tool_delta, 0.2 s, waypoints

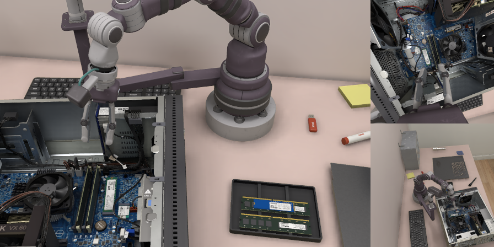R -156 466 487, -19 97 -16, -98 -19 -1, 27. Camera 649, -1 67 74, 100 1 0

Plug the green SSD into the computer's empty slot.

R507505476495505500500
